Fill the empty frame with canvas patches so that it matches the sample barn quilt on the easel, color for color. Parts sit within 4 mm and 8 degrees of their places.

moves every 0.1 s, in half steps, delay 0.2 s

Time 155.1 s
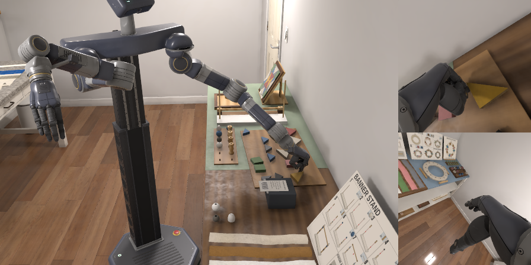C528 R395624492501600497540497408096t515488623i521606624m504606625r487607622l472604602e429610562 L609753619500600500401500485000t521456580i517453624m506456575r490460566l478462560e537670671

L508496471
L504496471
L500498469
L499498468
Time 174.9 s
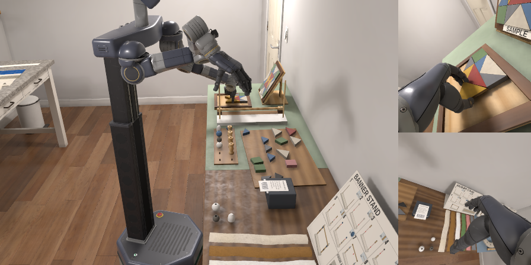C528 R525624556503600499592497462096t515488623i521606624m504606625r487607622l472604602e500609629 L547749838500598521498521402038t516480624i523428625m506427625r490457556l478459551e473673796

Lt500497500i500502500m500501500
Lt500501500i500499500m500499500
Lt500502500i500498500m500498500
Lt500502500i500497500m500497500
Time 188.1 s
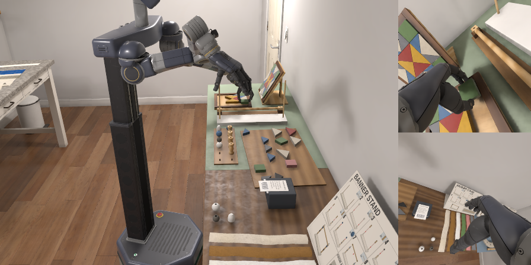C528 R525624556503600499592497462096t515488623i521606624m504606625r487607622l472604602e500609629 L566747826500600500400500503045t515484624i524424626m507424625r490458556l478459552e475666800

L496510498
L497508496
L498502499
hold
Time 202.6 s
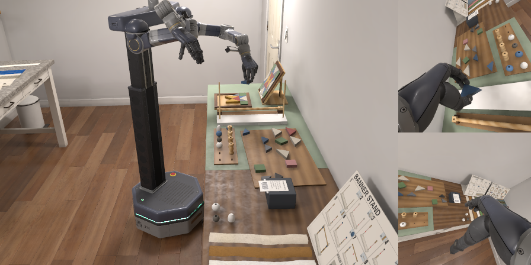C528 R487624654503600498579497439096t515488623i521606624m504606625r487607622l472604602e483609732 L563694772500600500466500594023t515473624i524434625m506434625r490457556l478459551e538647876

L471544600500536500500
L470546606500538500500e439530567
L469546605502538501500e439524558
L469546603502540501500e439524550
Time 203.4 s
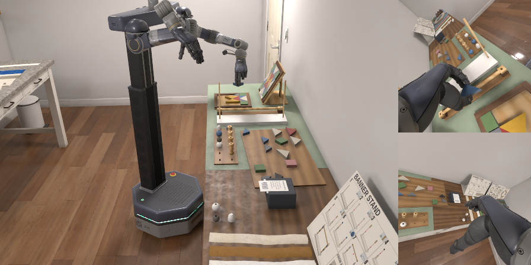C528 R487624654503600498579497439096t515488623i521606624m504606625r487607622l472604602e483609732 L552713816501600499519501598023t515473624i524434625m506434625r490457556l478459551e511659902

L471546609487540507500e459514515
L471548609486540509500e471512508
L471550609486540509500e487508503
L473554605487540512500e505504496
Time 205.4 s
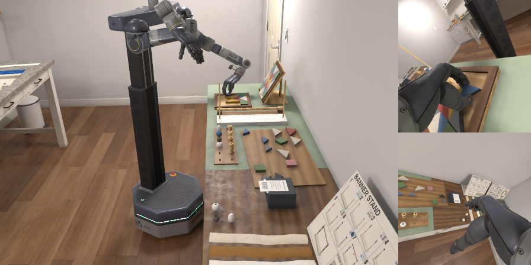C528 R487624654503600498579497439096t515488623i521606624m504606625r487607622l472604602e483609732 L540749863480596481570527566023t515473624i524434625m506434625r490457556l478459551e507669898

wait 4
L496498498
hold
L496498498
hold
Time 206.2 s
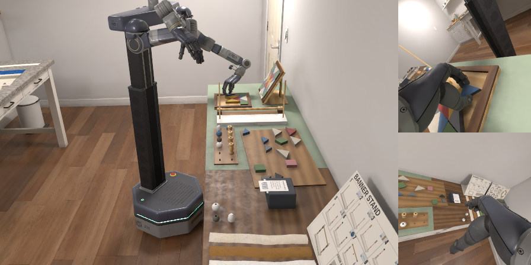C528 R487624654503600498579497439096t515488623i521606624m504606625r487607622l472604602e483609732 L540749863480596482571527566023t515473624i524434625m506434625r490457556l478459551e507669898

hold
Lt501492499i500505499m499504499
Lt500497500i500502500m500501500
Lt500501500i500499500m500499500
Lt500502500i499497500m501498500
Lm500498500
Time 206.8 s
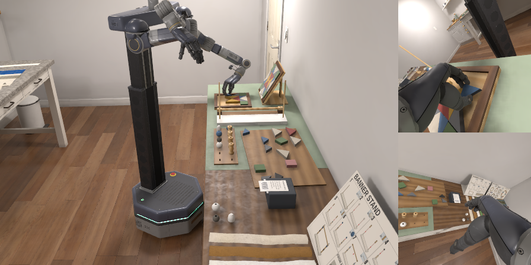C528 R487624654503600498579497439096t515488623i521606624m504606625r487607622l472604602e483609732 L540749863480596482571527566025t515474624i524434626m506434625r490457556l478459551e507669898

Lt500501500m500498500
hold
Li500499500
hold
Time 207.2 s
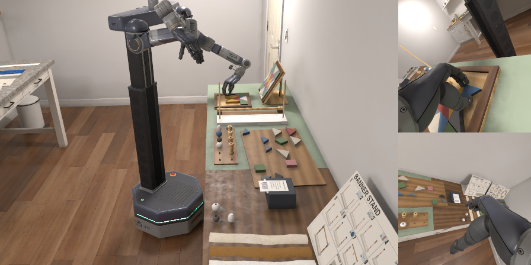C528 R487624654503600498579497439096t515488623i521606624m504606625r487607622l472604602e483609732 L540749863480596482571527566029t515475624i523432626m506431625r490457556l478459551e507669898

Li500499500m500499500r500501502l500501502
Lr500502505l500501504
Lr500501504l500501503
Lr500503504l501501505
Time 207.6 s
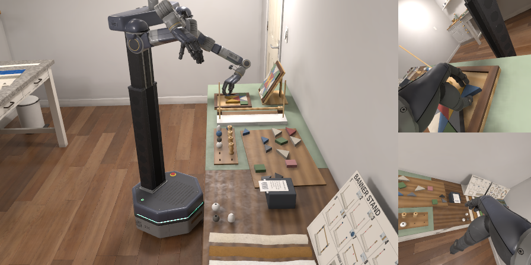C528 R487624654503600498579497439096t515488623i521606624m504606625r487607622l472604602e483609732 L540749863480596482571527566030t515476624i523430626m506430625r490458558l478460553e507669898

L498496499t500504500i500496500m500496500r500502504l501501504
L497480501t500508500i500492500m500492500l501501504
L497460501501498498500t500508500r500500502l500500502
L499450497505482494500r500500502e468478535
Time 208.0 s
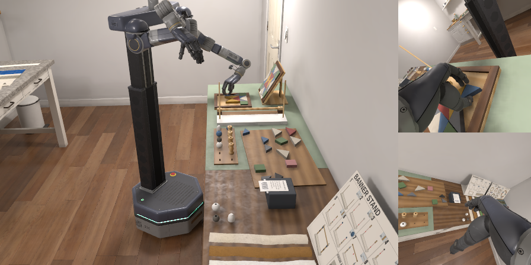C528 R487624654503600498579497439096t515488623i521606624m504606625r487607622l472604602e483609732 L540747863480596482571527566037t515479624i523427626m506426625r490460563l479461558e507669899

L501448494511466492500
L516450486514456491500r500500502
L535458475514452489500
L547466470514450491500
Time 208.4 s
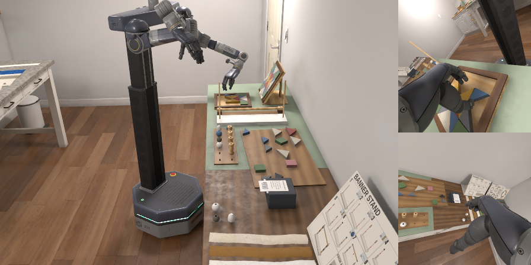C528 R487624655503600498579497439096t515488623i521606624m504606625r487607622l472604602e483609732 L542736862490598486555518581046t515484624i523422626m506422625r490460565l478461559e497665907

L550472467514450494500e494490508
L552474468516450495500e503484508
L552476468516450495500
L552478468510450498500
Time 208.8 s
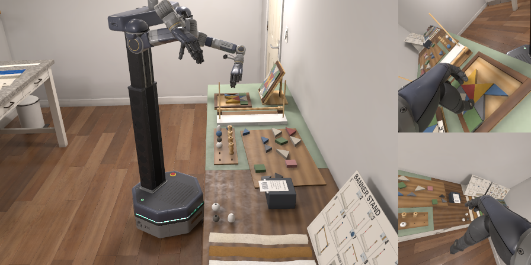C528 R487624654503600498579497439096t515488623i521606624m504606625r487607622l472604602e483609732 L554730855499600496521504598047t515484624i523422626m506422625r490460566l478461559e495663909

L552478468503450499500
L554478469501450498500e515494497
L554480469498450499500e520490497
L555480472498450499500
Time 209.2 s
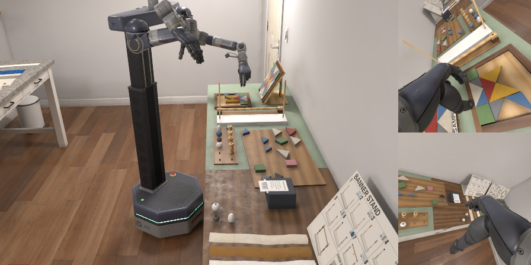C528 R487624655503600498579497439096t515488623i521606624m504606625r487607622l472604602e483609732 L567725848500600500482499598047t515484624i523422626m506422625r490460566l478461559e498661909

L553480471501452498500
L542482474501460498500
L530486481500470500500
L514492491500482500500
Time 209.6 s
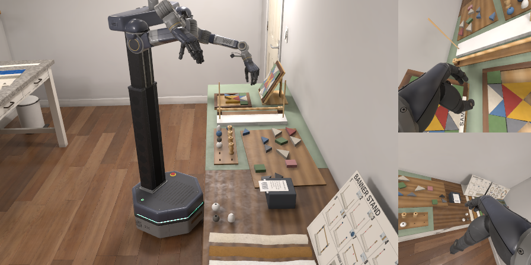C528 R487624654503600498579497439096t515488623i521606624m504606625r487607622l472604602e483609732 L579721842500600500449500586047t515484624i523422626m506422625r490460566l478461559e503659907

hold
hold
hold
hold
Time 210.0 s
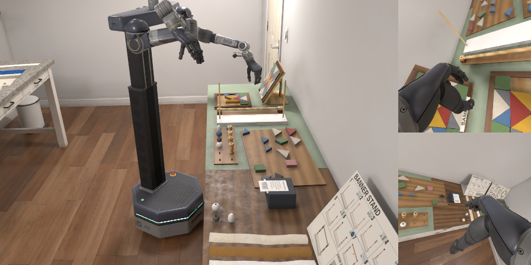C528 R487624654503600498579497439096t515488623i521606624m504606625r487607622l472604602e483609732 L581720841500600500443500582047t515484624i523422626m506422625r490460566l478461559e504658907

L498500499
hold
hold
hold
B501498500
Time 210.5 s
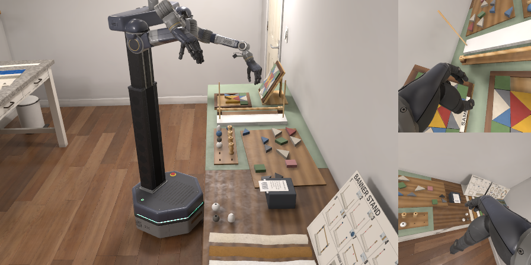C528 R487624654503600498579497439096t515488623i521606624m504606625r487607622l472604602e483609732 L581720841500600500443500582047t515484624i523422626m506422625r490460566l478461559e504658907

B504494500
B509487500
B513479500
L497498492 B517472500
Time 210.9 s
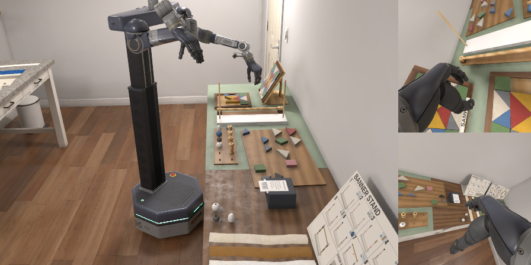C528 R487623652503600497579496439096t515488623i521606624m504606625r487607622l472604602e483609728 L581720838500600500443500582047t515484624i523422626m506422625r490460566l478461559e505658903

B521466500
B525461500
B528456500
B531452500
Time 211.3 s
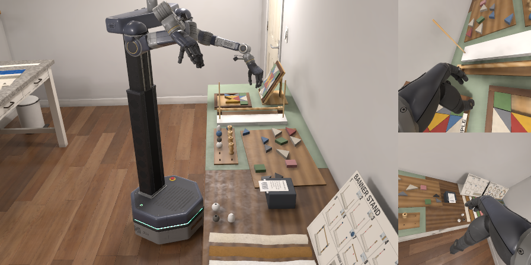C528 R487624633503600498579497439096t515488623i521606624m504606625r487607622l472604602e483609711 L581720820500600500443500582047t515484624i523422626m506422625r490460566l478461559e505658886

B533448500
B535445500
B536443501
B536442500
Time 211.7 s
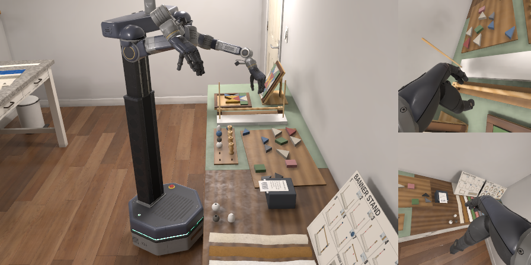C528 R488624607503600498579497439096t515488623i521606624m504606625r487607622l472604602e483609684 L581721793500600500443500582047t515484624i523422626m506422625r490460566l478461559e505658859

B536442500
B536443500
B536445500
B534447500
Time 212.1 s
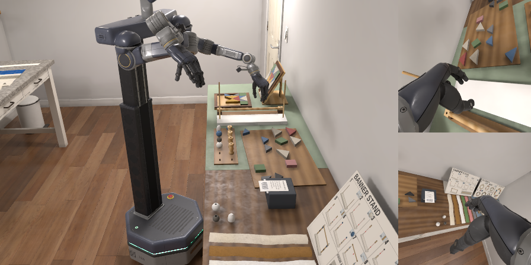C528 R487624576503600498579497439096t515488623i521606624m504606625r487607622l472604602e483609653 L581720762500600500443500582047t515484624i523422626m506422625r490460566l478461559e504658828

B532450500
B529454500
B526459500
B522464500
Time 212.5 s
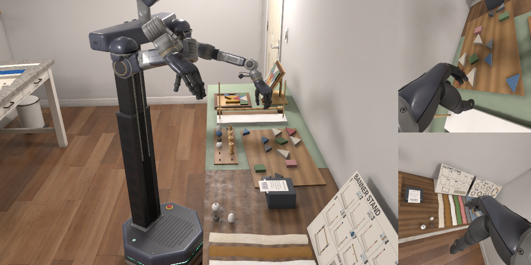C528 R488624549503600498579497439096t515488623i521606624m504606625r487607622l472604602e483609627 L581720735500600500443500582047t515484624i523422626m506422625r490460566l478461559e504658802

B519470500
B515476500
B511483500
B506491501
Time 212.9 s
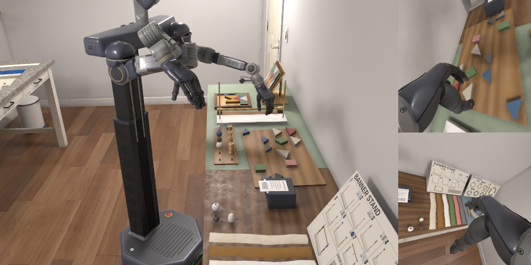C528 R487624532503600498579497439096t515488623i521606624m504606625r487607622l472604602e483609610 L581720719500600500443500582047t515484624i523422626m506422625r490460566l478461559e504658785

hold
hold
hold
hold
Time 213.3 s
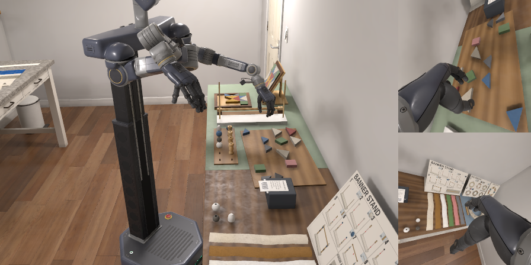C528 R488624530503600498580497439096t515488623i521606624m504606625r487607622l472604602e483609608 L581720717500600500442500582047t515484624i523422626m506422625r490460566l478461559e504658783

hold
hold
hold
hold
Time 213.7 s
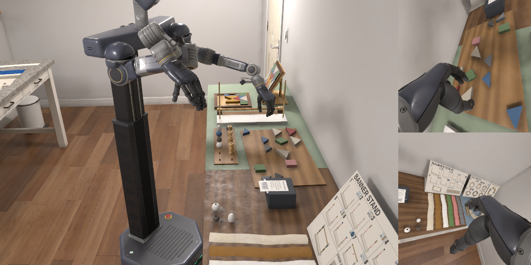C528 R488624530503600498580497439096t515488623i521606624m504606625r487607622l472604602e483609608 L581720717500600500442500582047t515484624i523422626m506422625r490460566l478461559e504658783

hold
L518506491500486500500
L541516476500472500500
L559524463501462498500
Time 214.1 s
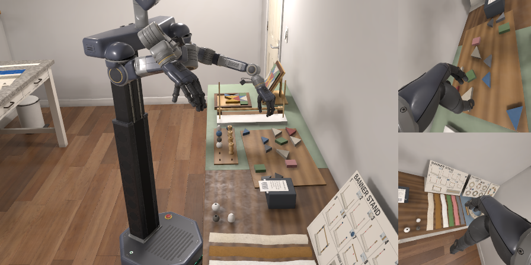C528 R488624531503600498580496439096t515488623i521606624m504606625r487607622l472604602e483609608 L583721716500600500439500579047t515484624i523422626m506422625r490460566l478461559e506658782

L571528458501452498500
L576530458501448498500e565508443
L576530458499446497500e564512432
L576528458499446497500e561516421
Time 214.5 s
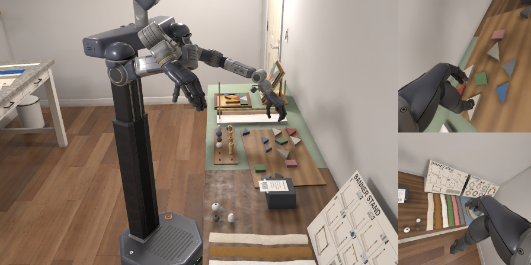C528 R488624530503600498580497439096t515488623i521606624m504606625r487607622l472604602e483610608 L598728708499600500416499554047t515484624i523422626m506422625r490460566l478461559e518660772

L576528458501448498500e559518407
L573534459501448498500e556516394
L567542462501448498500e548510388
L542548474501458498500
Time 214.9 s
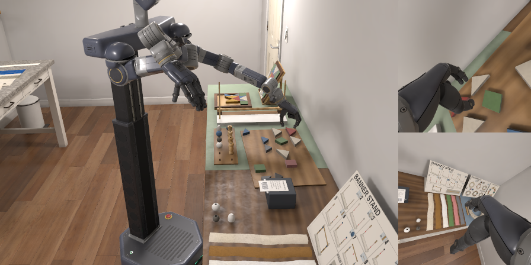C528 R488624530503600498579496439096t515488623i521606624m504606625r487607622l472604602e483609608 L615735698499600500401499517047t515484624i523422626m506422625r490460566l478461559e531663752

L517546489501472498500
L503528499501486498500
hold
hold
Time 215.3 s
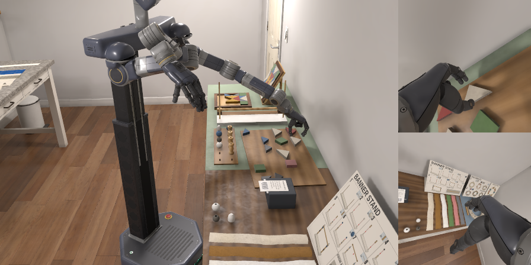C528 R488624530503600498580497439096t515488623i521606624m504606625r487607622l472604602e483609608 L621745694499600500400499494047t515484624i523422626m506422625r490460566l478461559e535666738

hold
hold
hold
hold
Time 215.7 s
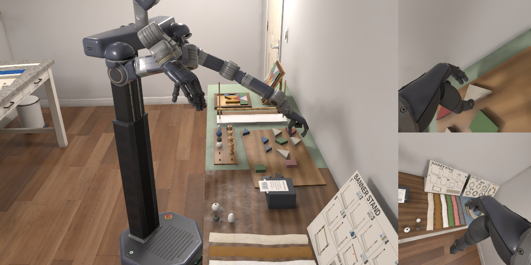C528 R488624530503600498580496439096t515488623i521606624m504606625r487607622l472604602e483609608 L621744695500600500400500494047t515484624i523422626m506422625r490460566l478461559e535666738

L498496499
hold
hold
hold
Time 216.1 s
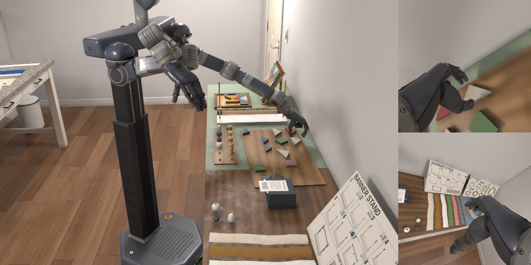C528 R488624530503600498580497439096t515488623i521606624m504606625r487607622l472604602e483609608 L622744695499600500400499494047t515484624i523422626m506422625r490460566l478461559e535666737

L496512500499498497500
L496526500
L496528500
L496520500
L496512500
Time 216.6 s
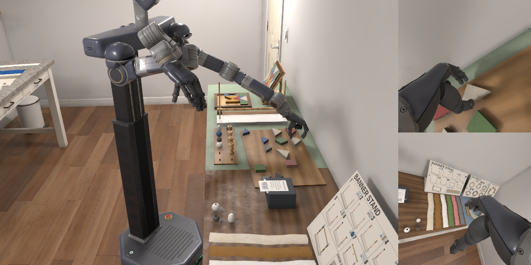C528 R488624530503600498580497439096t515488623i521606624m504606625r487607622l472604602e483609608 L622748695500600500400500493047t515484624i523422626m506422625r490460566l478461559e534668735

L496506503
L497502501
hold
hold
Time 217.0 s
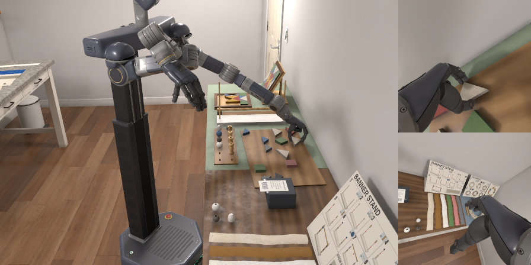C528 R488624530503600498580497439096t515488623i521606624m504606625r487607622l472604602e483609608 L621751695500600500400500493047t515484624i523422626m506422625r490460566l478461559e534669734

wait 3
L496496503
hold
hold
L496498500
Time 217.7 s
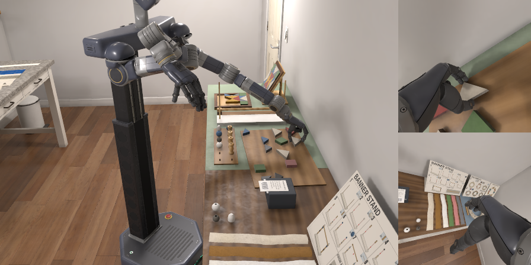C528 R488624530503600498580497439096t515488623i521606624m504606625r487607622l472604602e483609608 L622751695501600500400501493047t515484624i523422626m506422625r490460566l478461559e534669734

hold
Lt500495500i500505500m500504500
Lm500505500
Lt500495500i500506500m500505500
Lt500499500i500501500m500501500
Lt500495499i500503499m500501499r500499499
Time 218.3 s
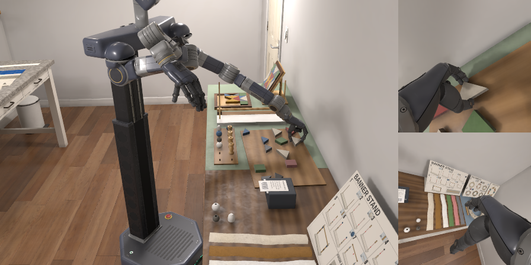C528 R488624530503600498580497439096t515488623i521606624m504606625r487607622l472604602e483609608 L621751695501600500400501493040t515482625i524426626m506426625r490460566l478461559e534669734

Lt501490499i500504499m500503499r500500497l501500498
Lt501488498i499506499m500505499
Lm500505499r500500497l501500497
Lt501489498i499507499m500507499r500500497
Lr500500497l501500498
Lr500500497l500500498
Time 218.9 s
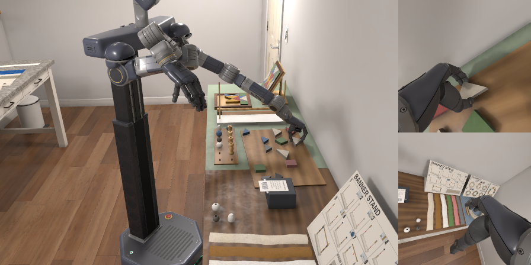C528 R488624530503600498580497439096t515488623i521606624m504606625r487607622l472604602e483609608 L621751695501600500400501493038t515480624i524427626m506426625r490460563l479461557e534669734

L497494501m500506498r500500497l500500498
L497478501
L496458500500502500500t501488498r500499498l500499498
L488442501500518500500e503478542
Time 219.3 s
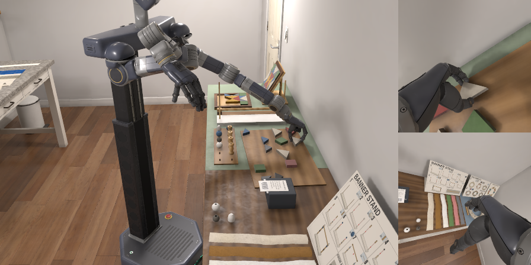C528 R488624530503600498580497439096t515488623i521606624m504606625r487607622l472604602e483609608 L621750695500600500400500493038t515480624i524427625m506427625r490460559l479461554e534668735

L479434498502534501500
L453440496502544501500m500505499r499499499l500499498
L428450492500550500500
L415460490499552502500e466490575
